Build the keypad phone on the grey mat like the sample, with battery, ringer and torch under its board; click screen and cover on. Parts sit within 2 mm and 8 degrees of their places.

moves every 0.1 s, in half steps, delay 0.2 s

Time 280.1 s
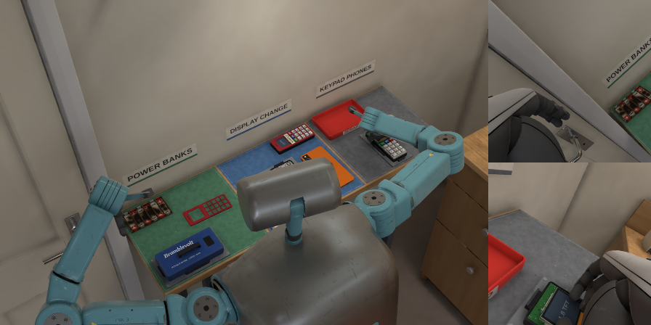C548 R596886623488597523585498553015t517525606i517566607m506544574e621819540 L407809487500600500554500416096t515512623i521394624m504394625e392799411

R500518500
R502522500
R502526500t500499502i499502502
R502530500
R502532500
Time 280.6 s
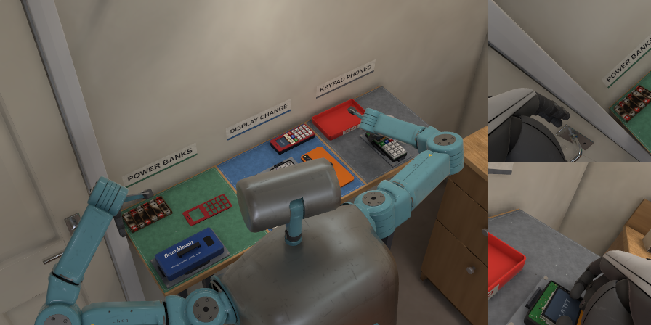C548 R596886622487596524585498553015t518526605i518568606m506544575e621819540 L407809487500600500554500416096t515512623i521394624m504394625e392799411

R502534500t500498503
Ri499502503
Rt499498504
R504532501
R504528501t499497504i499503503
R502520500t499497504i499503503
R502510500t499497504i499503503
R502498500
R502488500
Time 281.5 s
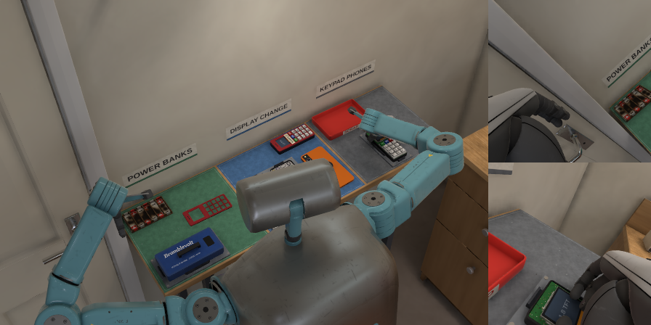C548 R596886622487596524585498553015t517526606i517568607m506544575e621819540 L407810487500600500554500416096t515512623i521394624m504394625e392800411

R500482500t499497502i499502501
R500482500t500500499i500499499
R500488502t500501498i500498498
Rt501502497
Ri500499499
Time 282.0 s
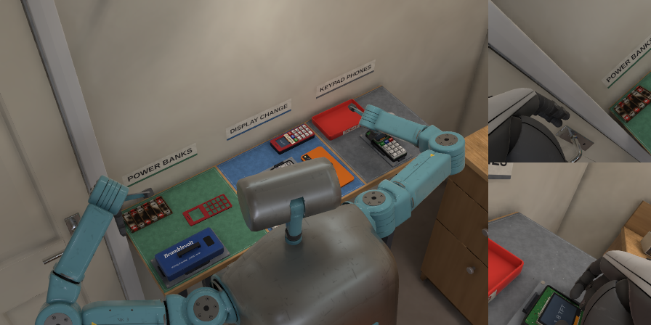C548 R596883622488597523585498553019t516523609i516571610m506544575e621818540 L407809487500600500554500416096t515512623i521394624m504394625e392799411

hold
hold
R498496500
R496492499
R485484494498496500500
R470480488498490500500t500497500i500503499
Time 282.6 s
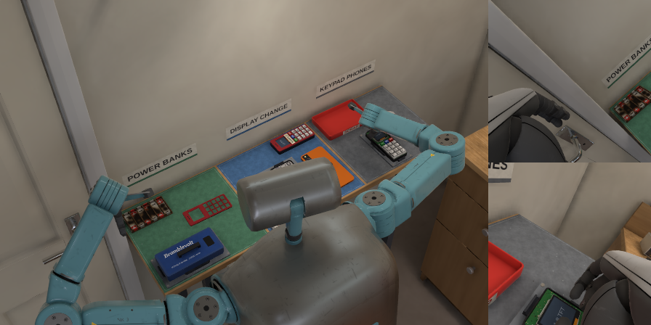C548 R596882623488597523585498553016t517525606i517569608m506544575e621818540 L407809487500600500554500416096t515512623i521394624m504394625e392799411

R447480483498484500500t498491501i499508500
R428482476496478499500t497486507i498514506
R408486471495472497500t498489507i498512508e488492516
R399488467495470497500i499507506
R397490466495470497500t500497503
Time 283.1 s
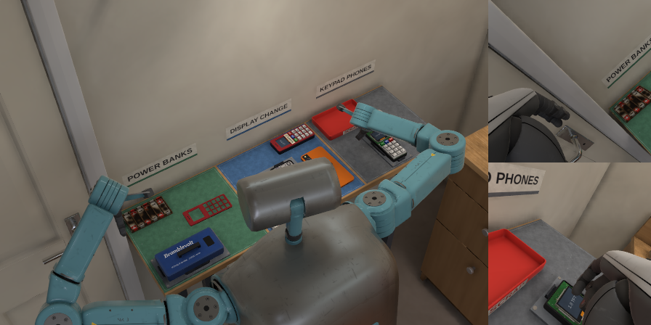C548 R583877618486597519577499564031t515515610i515579611m506544575e621818540 L407809487500600500554500416096t515512623i521394624m504394625e392799411

R398494464495470497500
R395494466495470497500t500499501
R395494466497468497500
R395498466497468497500
R395498466497470497500e452496535
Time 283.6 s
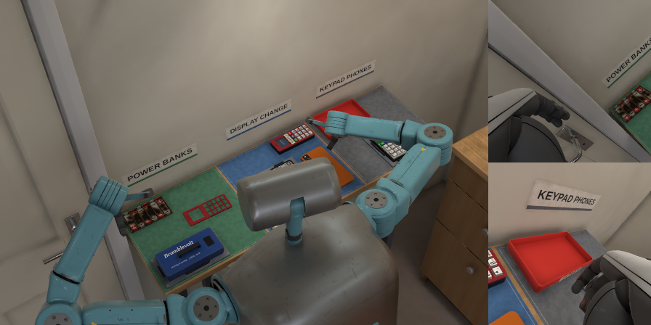C548 R556874608485598511556499583038t515510614i515583615m506544575e614817547 L407809487500600500554500416096t515512623i521394624m504394625e392799411

R396498464497470497500
R396500464497468495500
R397502460495468495500
R399502458497470495500
R400504454499470496500e432500526
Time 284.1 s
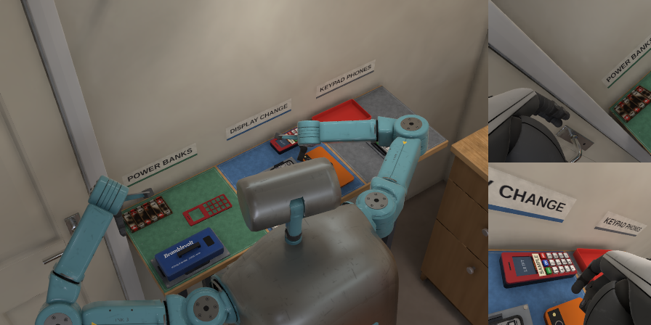C548 R528874597487599505530499595038t515510614i515583615m506544575e600818555 L407809487500600500554500416096t515512623i521394624m504394625e392800411

R401506451499468496500e428498523
R404506447497468495500e429502519
R404508445497470495500e426504517
R404508445499470496500e425506512
R404510445501468496500e422506507
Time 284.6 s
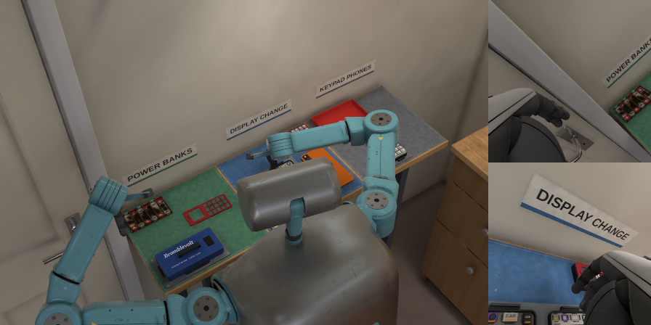C548 R503876583492600500502501600038t515510614i515583615m506544575e581818562 L407809487500600500554500416096t515512623i521394624m504394625e392799411

R405510443501468496500e419504502
R405512443499470496500e416504498
R405514443499470496500e415508493
R407516444501468496500e418510488
R412518447501470496500e422510483
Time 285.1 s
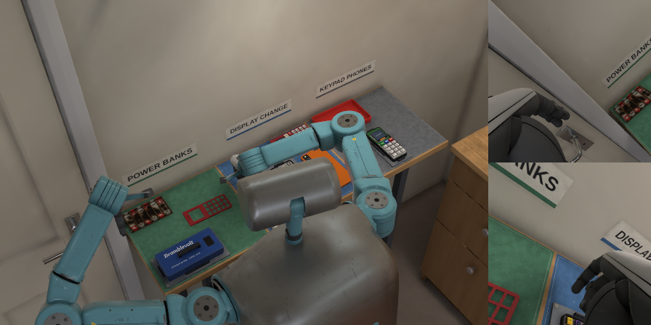C548 R478878568497600498474501597038t515510614i515583615m506544575e559820563 L407809487500600500554500416096t515512623i521394624m504394625e392799411

R419520453500474498500e429510480
R435522461502480499500
R455520472502484499500
R475514484
R489510493500496502500
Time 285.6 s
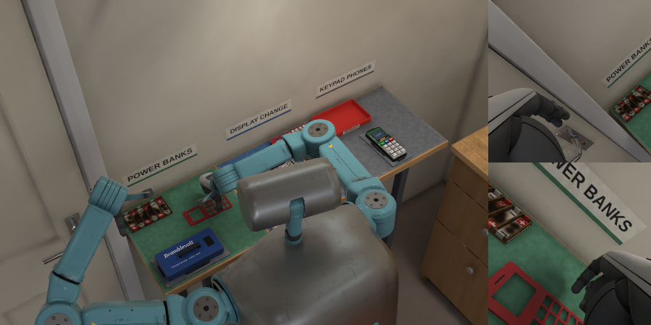C548 R458884555501600499452501588038t515510614i515583615m506544575e539822558 L407809487500600500554500416096t515512623i521394624m504394625e392800411

R498506500
R500504502500500500500
hold
hold
R501502496
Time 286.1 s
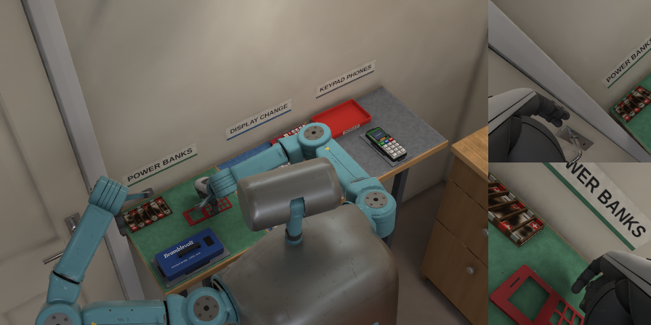C548 R455886554501600499450501586038t515510614i515583615m506544575e536824557 L407809487500600500554500416096t515512623i521394624m504394625e392800411

R500504494501500502500
R500508492
R500512492503500503500
R500516494
R499516498
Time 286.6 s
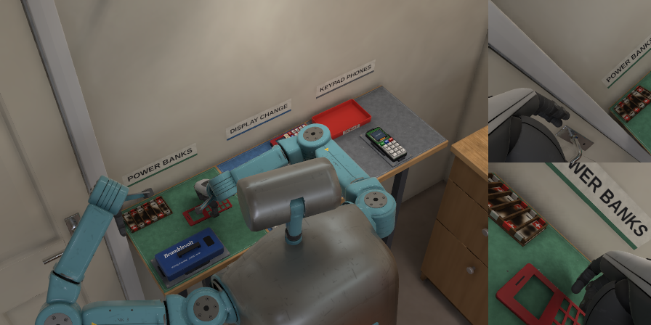C548 R455887552499600500450500586038t515510614i515583615m506544575e536825556 L407809487500600500554500416096t515512623i521394624m504394625e392800411

R500512500
R500510500
hold
hold
Rt502505493i501495492
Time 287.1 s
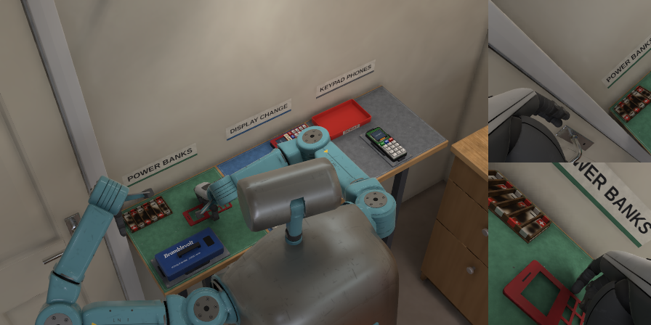C548 R455889552499600501450498586038t514510614i515583615m506544575e536827556 L407809487500600500554500416096t515512623i521394624m504394625e392799411

hold
Rt502505494i501496494
Rt499500502i500499502m500500499
Rt498503503i500495503m500500497
Ri500494502
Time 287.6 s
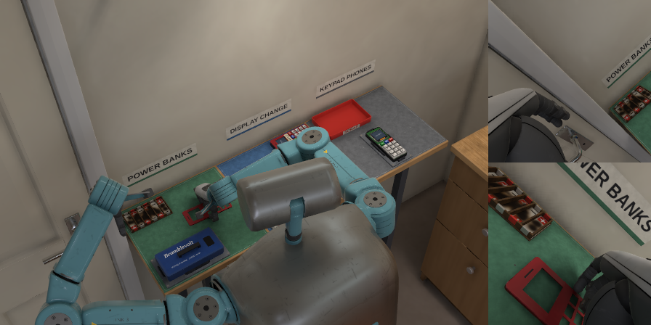C548 R455890552499600501450499586033t517514608i516581608m506544575e536827556 L407809487500600500554500416096t515512623i521394624m504394625e392800411

Rt500504499i501495498m500500497
Ri501495497m500500497
Rm500500497
Rm500500497
hold
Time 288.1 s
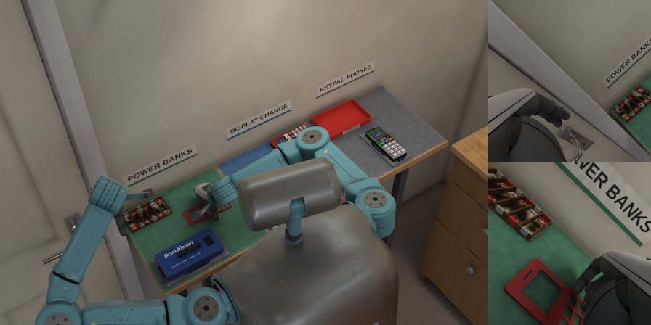C548 R455890552499600501450498586033t516514610i516580610m506544570e536827556 L407809487500600500554500416096t515512623i521394624m504394625e392800411

R500500500t500506499i501493499m500500498
R500498500
R500494500t499507499i501492498m500500497
R500490500
R500488500t500508499i501491498m500500497
R500486500
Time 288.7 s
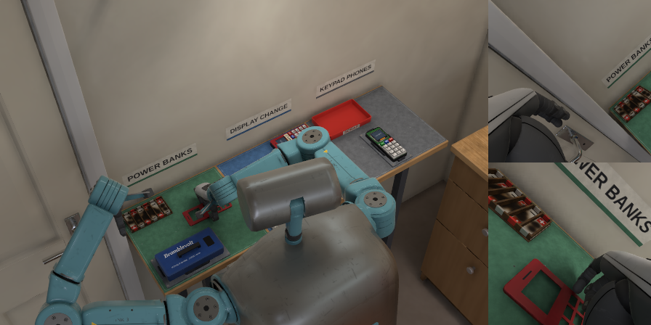C548 R455889552499600501450499586033t515514609i516580610m506544566e536827556 L407809487500600500554500416096t515512623i521394624m504394625e392800411

R500488502
R500492502m500501499
R500496500
hold
hold
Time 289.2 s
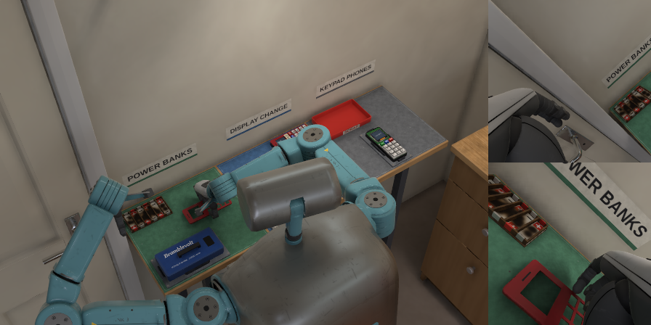C548 R455886552499600501450498586033t515514610i516580610m506544563e536825556 L407809487500600500554500416096t515512623i521394624m504394625e392800411

hold
R500496500
R501490502e500486502
R511482507500502500500
R525476515500508500500
R545472526500516500500
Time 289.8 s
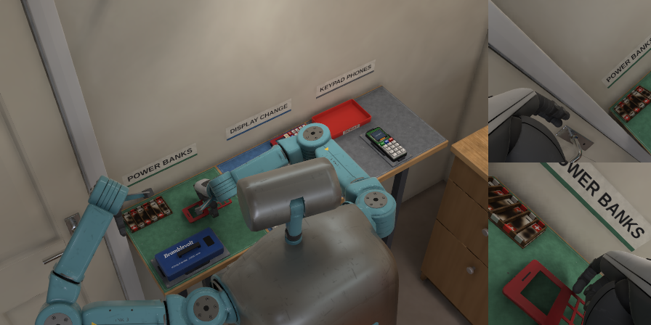C548 R455885552499600501450498586034t515514610i516580610m506545563e536824556 L407809487500600500554500416096t515512623i521394624m504394625e392800411

R563472538498520500500
R579476547498526500500
R592482554500530500500e574484518
R595484557500532500500e577482515
R597484557500532500500e578486509
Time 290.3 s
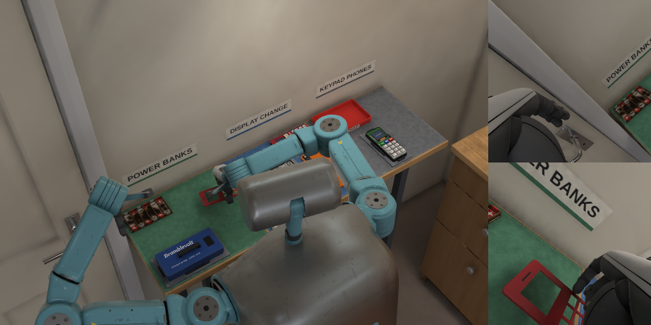C548 R471878562499600501466499594034t515514610i516580610m506545563e547821561 L407809487500600500554500416096t515512623i521394624m504394625e392800411

R598486555500532498500e579490505
R598488555500530498500e574490500
R595490557500530500500
R597488557500532500500
R598490553500532500500
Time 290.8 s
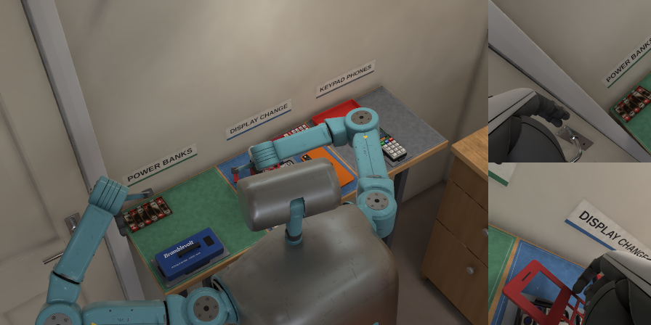C548 R496875577499600501494499600034t515514610i516580610m506545563e568817563 L407809487500600500554500416096t515512623i521394624m504394625e392800411

R599492551500532500500e570492484
R601494548500532500500e571492481
R602494544500532500500e567494478
R604496538500532498500e566498475
R607498535502530499500e565496471
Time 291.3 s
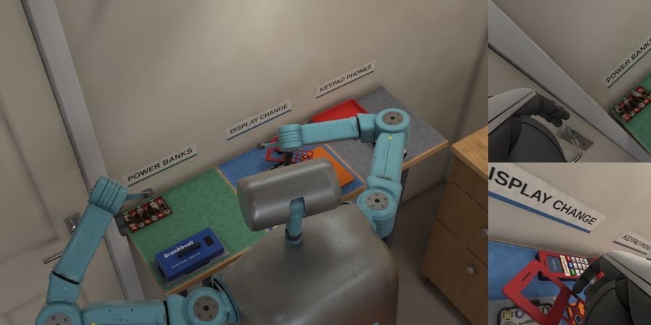C548 R522872591498600501523499597034t515514610i516580610m506545563e588816560 L407809487500600500554500416096t515512623i521394624m504394625e392799411

R607500533502530500500
R608500531502532500500
R608502531500532500500
R608502531500530500500
R608504531500530500500
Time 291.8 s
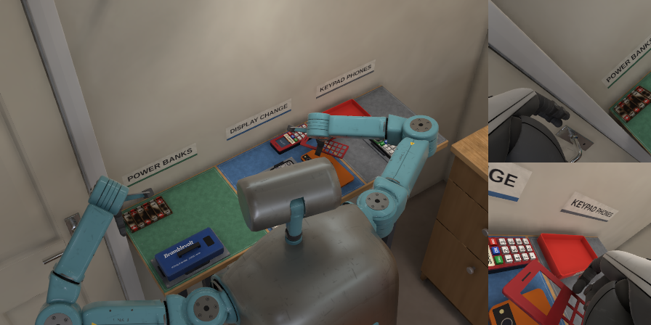C548 R551872601498600503550498587034t515514610i516580610m506545563e606816553 L407809487500600500554500416096t515512623i521394624m504394625e392800411

R608504529502530499500
R608506531502530499500
R606508530502530499500
R602510530502530500500
R595514526502528500500
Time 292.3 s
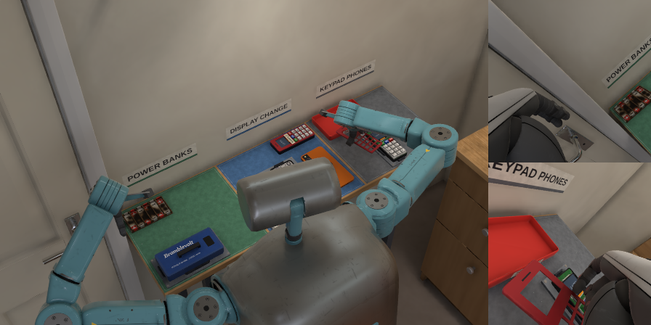C548 R579873610499600504572498570034t515514610i516580610m506545563e617816544 L407809487500600500554500416096t515512623i521394624m504394625e392800411

R573516520500522498500
R552516515500514498500
R529514507502508500500
R514510503502504500500
R502506500
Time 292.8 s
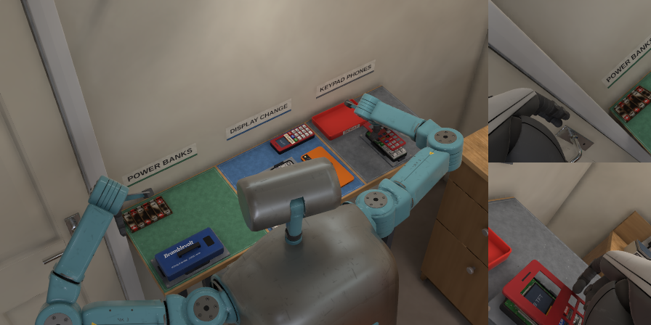C548 R599877616500600504584498554034t515514610i516580610m506545563e620817541 L407809487500600500554500416096t515512623i521394624m504394625e392800411

hold
R498500500
hold
R500500500
R500502500
R500506498
R503510497
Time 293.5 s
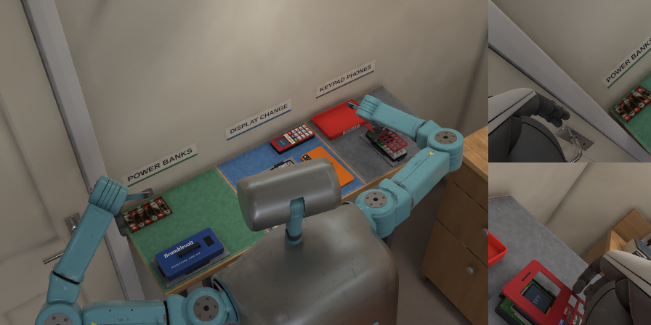C548 R600878616500600505584497553034t515514610i516580610m506545563e620817541 L407809487500600500554500416096t515512623i521394624m504394625e392800411

R503514495501500502500
R503516495
R503516495
R503516497
R503514497
